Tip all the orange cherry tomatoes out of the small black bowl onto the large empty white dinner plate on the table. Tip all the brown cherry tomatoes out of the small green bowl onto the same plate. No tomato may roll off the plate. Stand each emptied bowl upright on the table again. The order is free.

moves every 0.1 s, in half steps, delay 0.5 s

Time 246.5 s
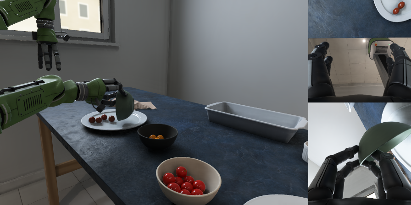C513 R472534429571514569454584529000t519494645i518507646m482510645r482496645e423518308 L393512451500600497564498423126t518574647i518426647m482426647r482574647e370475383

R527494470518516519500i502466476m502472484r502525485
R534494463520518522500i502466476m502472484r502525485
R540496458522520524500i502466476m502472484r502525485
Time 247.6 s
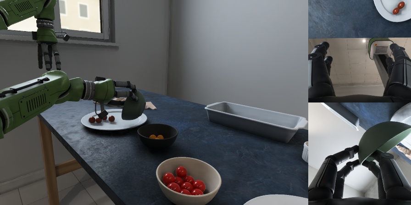C513 R486534415581520555444557561000t519494645i518507645m482510645r482496645e425520303 L393512451500600497564498423126t518574647i518426647m482426647r482574647e370475383

R559506440522522524500i502467476m502472484r502525485
R561508439522520524500i502467476m502472484r502526484
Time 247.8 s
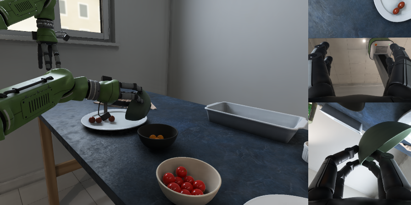C513 R491534410583523551444546569000t519494645i518507645m482510645r482496645e427521301 L393512451500600497564498423126t518574647i518426647m482426647r482574647e370475383

R562512440522520524500i502467477m502473485r502526484
R563512442522520524500i502467477m502473485r502527484
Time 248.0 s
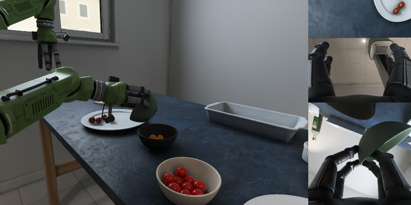C513 R497535404584527547446536576000t519493645i518507645m482510646r482496645e428522299 L393512451500600497564498423126t518574647i518426647m482426647r482574647e370475383

R563512442522520524500t498520489i502467477m503473485r502526484
R565512440522520524500i502467477m503473485r502526484
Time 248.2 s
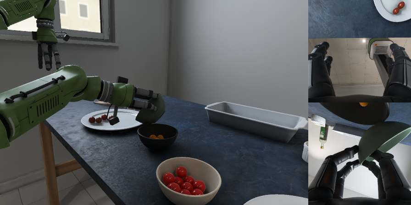C513 R504536398585531543449525583000t519493645i518507645m482510645r482495645e430522296 L393512451500600497564498423126t518574647i518426647m482426647r482574647e370475383

R565514438522522524500i502467477m503473485r502526484
R563512439522522524500i502467477m503473485r502526484
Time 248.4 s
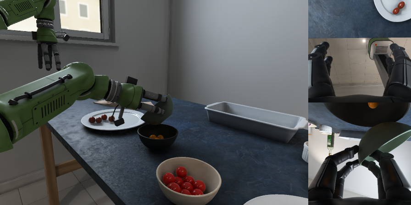C513 R510537392585535539454513588000t519493645i518507645m482509645r482495645e432523294 L393512451500600497564498423126t518574647i518426647m482426647r482574647e370475383

R563512442522520524500i502467477m503473485r502527484
R566514442522520524500i502467477m503473484r502526483
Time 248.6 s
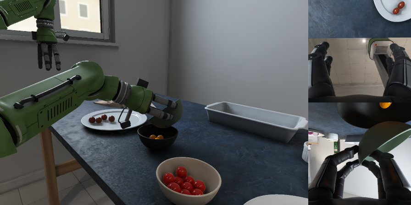C513 R517539385584540536460502592000t519493645i518507645m482509645r482495645e434523292 L393512451500600497564498423126t518574647i518426647m482426647r482574647e370475383

R569518439522520524500i502467477m503472484r502526484
R566520439522520524500i502467477m502472484r502526484
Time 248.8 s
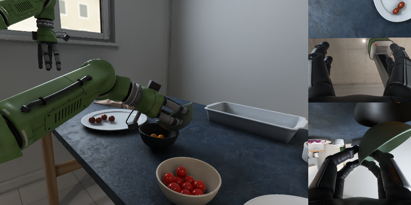C513 R524541379583544533467491594000t518493645i518506645m482509645r482495645e436524291 L393512451500600497564498423126t518574647i518426647m482426647r482574647e370475383

R563522442522520524500i502467477m502472484r502526484
R560526444520518522500i502467477m502472484r502526484
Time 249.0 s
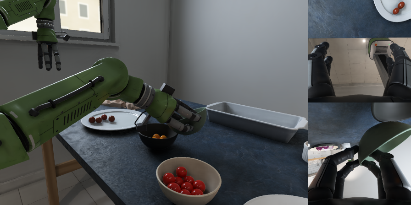C513 R531542373582549530476481595000t518493645i518506645m482510646r482495645e439524289 L393512451500600497564498423126t518574647i518426647m482426647r482574647e370475383

R560536447518516519500i502467477m502472484r502526484
R548542458514512515500i502467477m502472484r502526484
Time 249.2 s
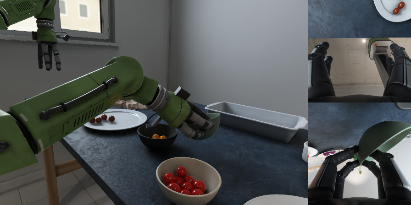C513 R538544367579554529485472595000t518493645i518506645m482510646r482496645e442523288 L393512451500600497564498423126t518574647i518426647m482426647r482574647e370475383

R526540476510508507500i502467477m502472484r502526484
R506532489i502467477m502472484r502526484
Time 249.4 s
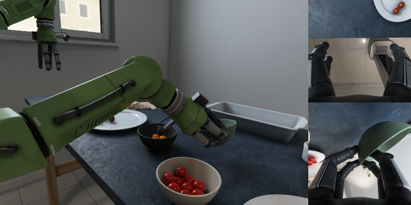C513 R545547361576559527495464593000t518493645i518506645m482510646r482496645e445522287 L393512451500600497564498423126t518574647i518426647m482426647r482574647e370475383

R499522496i502467477m502472484r502526484
R497510497500498500500t499511495i501482490m501485493r501514493
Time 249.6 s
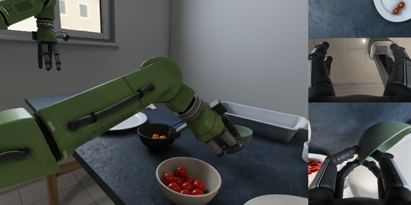C513 R552550355573563527505457590000t518493645i518506645m482510646r482496645e449522287 L393512451500600497564498423126t518574647i518426647m482426647r482574647e370475383

R496506498t500499500i500499500m500500501r500501500
Ri500501500m500501500r500499500
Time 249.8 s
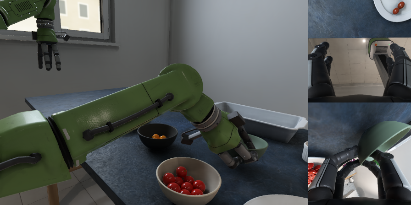C513 R558555350570566526512453587000t518493645i518507645m482510646r482496645e453521286 L393512451500600497564498423126t518574647i518426647m482426647r482574647e370475383

R499502499t500498500i500501500m500502500
Rt500498499i500501499m500502499r500499499
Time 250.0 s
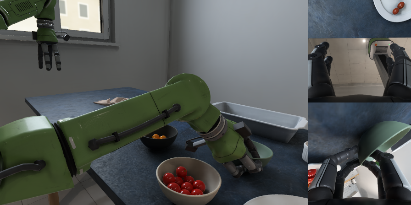C513 R559559349570566526514451586000t518493645i518507645m482510646r482496645e453522286 L393512451500600497564498423126t518574647i518426647m482426647r482574647e370475383

Rt500497499i500501499m500502499r500498499
Rt500492501i500509500m500508500r500488500
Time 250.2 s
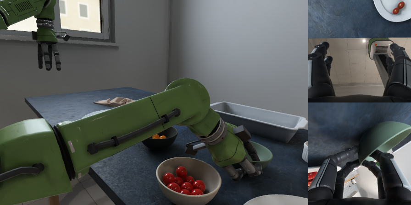C513 R559560349570566527513451586000t518493645i518507645m482510646r482495645e453522285 L393512451500600497564498423126t518574647i518426647m482426647r482574647e370475383

Rt500492502i500511501r500487501
Rt500494501i500508501m500505501r500490501
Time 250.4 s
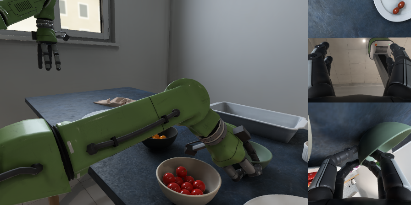C513 R559560349570566527513451586001t518491646i518509646m482511647r482494646e453522285 L393512451500600497564498423126t518574647i518426647m482426647r482574647e370475383

Rr500496501
hold
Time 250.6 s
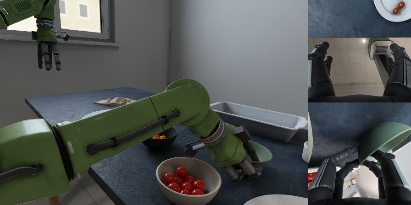C513 R559561349570566527513451586003t518491645i518510646m482512646r482493646e453522285 L393512451500600497564498423126t518574647i518426647m482426647r482574647e370475383

Rt500499500
hold
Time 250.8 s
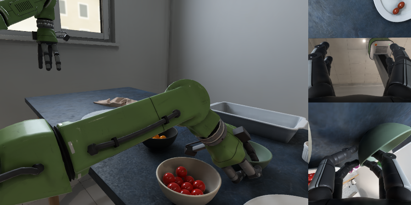C513 R559561349570567527513451586008t518487645i518512646m482514646r482490645e453522285 L393512451500600497564498423126t518574647i518426647m482426647r482574647e370475383

hold
hold
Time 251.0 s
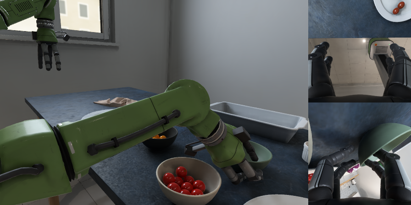C513 R559561349570567527513451586021t518482647i518519646m482519646r482482646e453522285 L393512451500600497564498423126t518574647i518426647m482426647r482574647e370475383

hold
R499500499
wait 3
R496478493t500495500i500505500m500505500r500495500
R495456488
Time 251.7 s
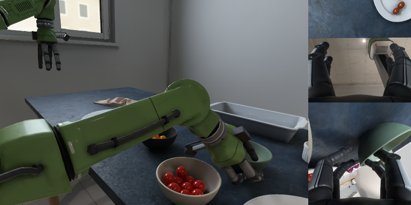C513 R559561349570567527513451586023t518481646i518520646m482520647r482481647e453522285 L393512451500600497564498423126t518574647i518426647m482426647r482574647e370475383

R485432487501500501500
R471422489503500506500t500498500
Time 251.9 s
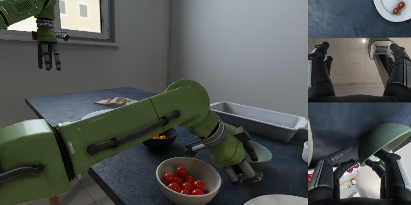C513 R559561349570567527513451586023t518481646i518520646m482520647r482481647e453522285 L393512451500600497564498423126t518574647i518426647m482426647r482574647e370475383

R443430506507498510500
R418448524508496514500
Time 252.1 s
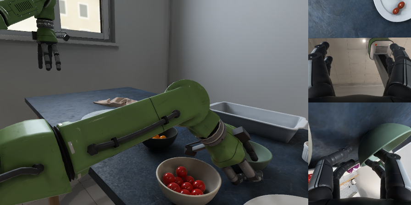C513 R558561349570567527513451586023t518481646i518520646m482520647r482481647e453522285 L393512451500600497564498423126t518574647i518426647m482426647r482574647e370475383

R405466536509496519500
R399476541510496520500
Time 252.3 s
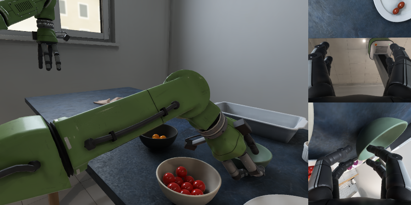C513 R558555348570567527513451586031t518477646i518523647m482523647r482477647e453522285 L393512451500600497564498423126t518574647i518426647m482426647r482574647e370475383

R399486544510494520500
R399494544510494520500
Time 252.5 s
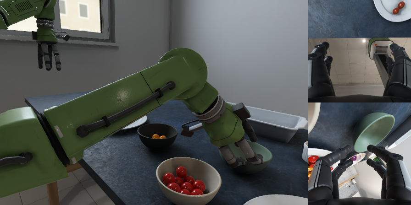C513 R554547348568568528514450586033t518476646i518524647m482524647r482476647e452521284 L393512451500600497564498423126t518574647i518426647m482426647r482574647e370475383

R400500545510494520500
R402504547509494522500
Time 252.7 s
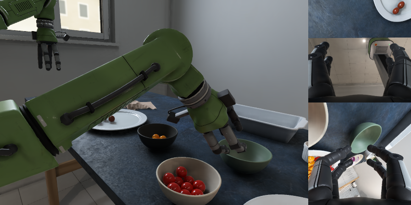C513 R547543350565569531515449584033t518475646i518524647m482524647r482476647e449521283 L393512451500600497564498423126t518574647i518426647m482426647r482574647e370475383

R407512547510496520500
R418518543509496519500
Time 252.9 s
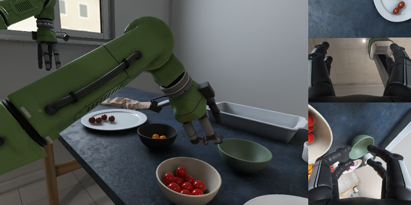C513 R533540356558573535518446582033t518475646i518524647m482525647r482476647e445521284 L393512451500600497564498423126t518574647i518426647m482426647r482574647e370475383

R439524531507496513500
R465522521504496507500
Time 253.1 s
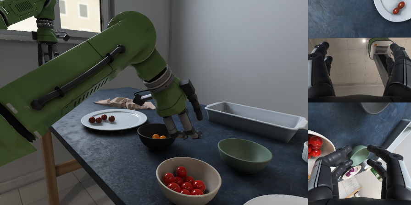C513 R523540361552576539520444581033t518475646i518524647m482525647r482476647e442521283 L393512451500600497564498423126t518574647i518426647m482426647r482574647e370475383

R486516508
hold
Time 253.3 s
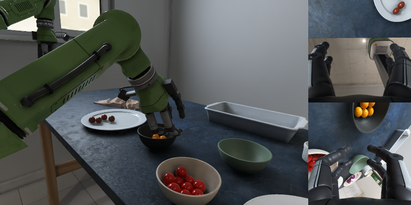C513 R513540366546578543523443579033t518475646i518524647m482525647r482476647e440522284 L393512451500600497564498423126t518574647i518426647m482426647r482574647e370475383

R499500496501500501500
hold
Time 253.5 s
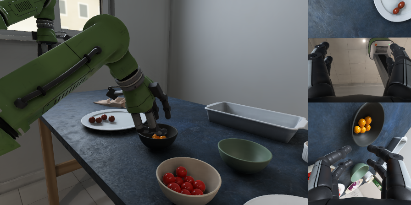C513 R504543371541579546525442578033t518475646i518524647m482525647r482476647e438522284 L393512451500600497564498423126t518574647i518426647m482426647r482574647e370475383

R499502499t500502500i500498500m500498500r500502500
R501516504t500504499i500494498m500494498r500506498
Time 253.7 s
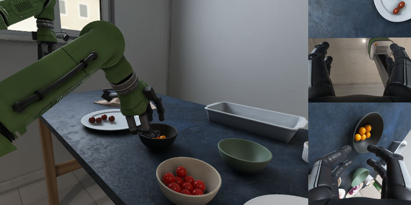C513 R501545373539579547525442577033t518475646i518524647m482525647r482476647e436523284 L393512451500600497564498423126t518574647i518426647m482426647r482574647e370475383

R502532511t500502500i500498500m500498500r500502500
R502540511t500503499i500495499m500495499r500505499
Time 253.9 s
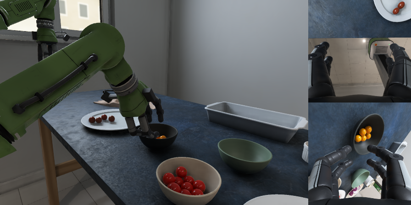C513 R501546373539579547525442577033t518475646i518524647m482525647r482476647e436523284 L393512451500600497564498423126t518574647i518426647m482426647r482574647e370475383

R504542510t500509497i500488496m500488496r500512496
R504540507t500500501i500499500m500499500r500501500
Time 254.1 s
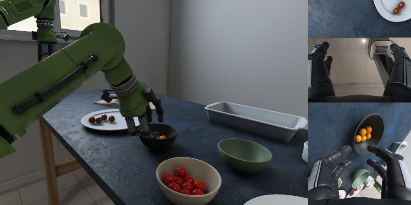C513 R501546373539579547526442577033t518475646i518524647m482524647r482476647e436523284 L393512451500600497564498423126t518574647i518426647m482426647r482574647e370475383

R503534506t500505499i500493498m500493498r500508498
R503526503t500497502i500505503m500505503r500495503
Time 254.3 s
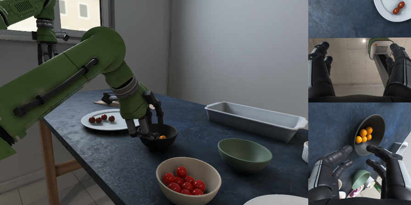C513 R501548374539579547526442577027t518478646i518521646m482521646r482479646e436524284 L393512451500600497564498423126t518574647i518426647m482426647r482574647e370475383

R501522501t500502500i500497500m500497500r500502500
R500514500t500498501i500505502m500505502r500495502
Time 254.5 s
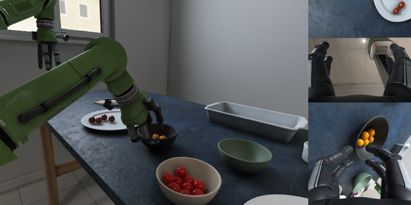C513 R502553376539579547526442577024t518479646i518520646m482520646r482481646e436524284 L393512451500600497564498423126t518574647i518426647m482426647r482574647e370475383

Rr500496501
hold
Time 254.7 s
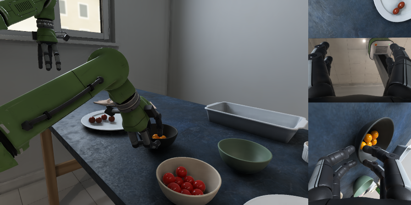C513 R502557377539580547526442577017t518482645i518515644m482515644r482485644e436525285 L393512451500600497564498423126t518574647i518426647m482426647r482574647e370475383

Rt500502501i500498501m500498501r500502501
Rt500504500i500496500m500495500r500504500
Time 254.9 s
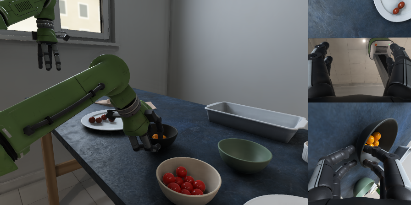C513 R502560377539579547526442577017t518482646i518516645m482516645r482485645e436526285 L393512451500600497564498423126t518574647i518426647m482426647r482574647e370475383

Rt500505500i500495500r500505500
Rt500505500i500495500m500494500r500506500
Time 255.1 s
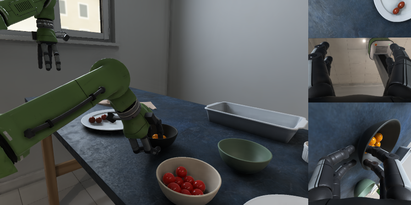C513 R502561378539579547526442577018t518482646i518516646m482517646r482484646e436526285 L393512451500600497564498423126t518574647i518426647m482426647r482574647e370475383

Rt500504500i500495500m500499500r500505500
Rt500505500i500495500r500505500
Rt500505500i500495500r500506500
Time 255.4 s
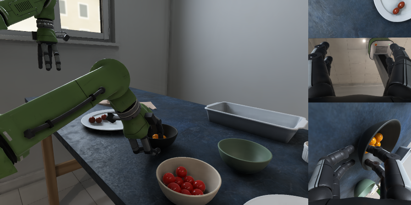C513 R502561378539579547526442577021t518482646i518518647m482519647r482482647e436526285 L393512451500600497564498423126t518574647i518426647m482426647r482574647e370475383

Rt500505500i500495500r500505500
Rt500499500i500495500r500505500
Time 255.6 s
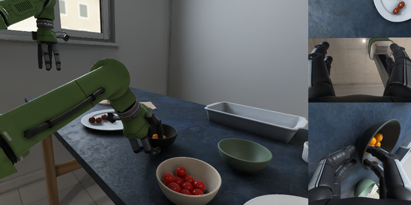C513 R502561378539579547526442577014t518485646i518515647m482515647r482485647e436526285 L393512451500600497564498423126t518574647i518426647m482426647r482574647e370475383

R500498497t500505498i500492497m500491497r500507497
Rt500514492i500480489m500478490r500518489
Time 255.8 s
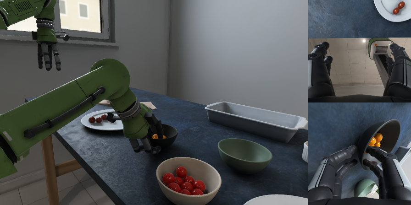C513 R502561378539579547526442577009t518488647i518513647m482514647r482488647e436526285 L393512451500600497564498423126t518574647i518426647m482426647r482574647e370475383

Rt500522488i500472482m500470484r500525483
R500496497t500517491i500478487m500478489r500519488
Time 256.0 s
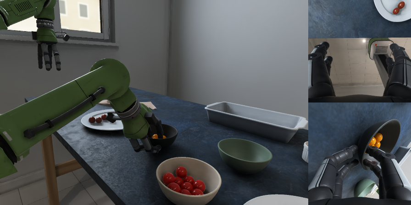C513 R502561378539579547526442577003t518490647i518510647m482515647r482491647e436526285 L393512451500600497564498423126t518574647i518426647m482426647r482574647e370475383

R500484497t500518491i500475485m500475488r500521487
R500468497t500516491i500477486m500478489r500520488
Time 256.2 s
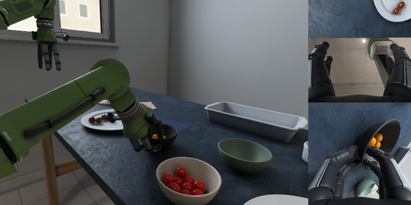C513 R502561378539579547526442577002t518491647i518509648m482515647r482494647e436526285 L393512451500600497564498423126t518574647i518426647m482426647r482574647e370475383

R500452497t500518491i500475485m500476488r500522487
R499444496t499520489i500472482m500473485r500525484
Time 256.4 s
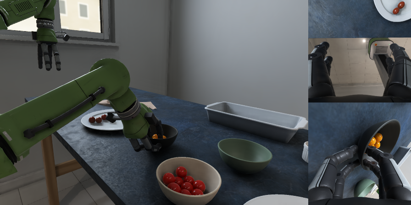C513 R502561378539579547526442577000t519491647i518507647m482513646r482496646e436526285 L393512451500600497564498423126t518574647i518426647m482426647r482574647e370475383

R499452496t499522488i500469480m500470483r500527482
R499464499i500469479
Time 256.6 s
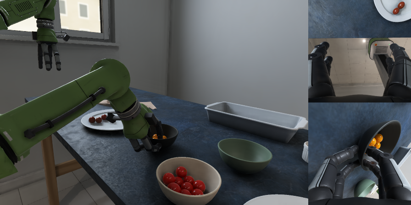C513 R502561378539580547526442577000t519492646i518507646m482512646r482497645e436526285 L393512451500600497564498423126t518574647i518426647m482426647r482574647e370475383

R499480499
hold
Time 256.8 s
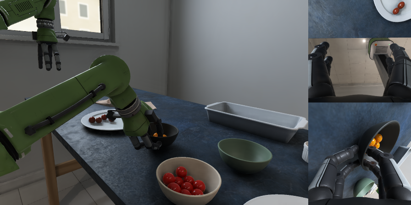C513 R503559378539580547526442577000t519492646i518507646m482512646r482496645e437526285 L393512451500600497564498423126t518574647i518426647m482426647r482574647e370475383

hold
R497494500496498496500
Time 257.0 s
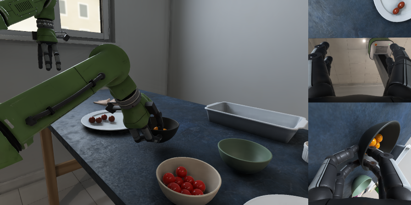C513 R502553377539579547526442577000t519493646i518507646m482512646r482496645e437524286 L393512451500600497564498423126t518574647i518426647m482426647r482574647e370475383

R494490508492496491500
R483486523486492485500
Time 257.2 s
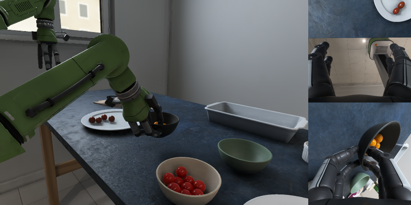C513 R502549378539580547526442577000t519493646i518507646m482511646r482496645e438523287 L393512451500600497564498423126t518574647i518426647m482426647r482574647e370475383

R473486539481488479500
R461486552478486476500
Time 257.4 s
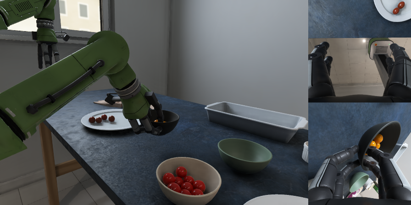C513 R502548378539580547526442577000t519493646i518507646m482511646r482496645e438523287 L393512451500600497564498423126t518574647i518426647m482426647r482574647e370475383

R453484565477486478500
R446486571476486476500
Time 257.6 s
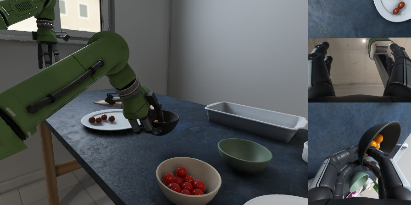C513 R502548378539580546525443578000t519493646i518507646m482511646r482496645e438523287 L393512451500600497564498423126t518574647i518426647m482426647r482574647e370475383

R444488576477486475500
R444492576477486475500
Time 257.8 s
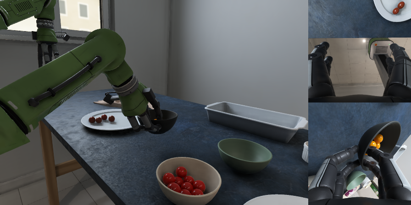C513 R501547380542580543520446582000t519493646i518507646m482511646r482496645e438522290 L393512451500600497564498423126t518574647i518426647m482426647r482574647e370475383

R449492571477486478500
R455494560478486479500
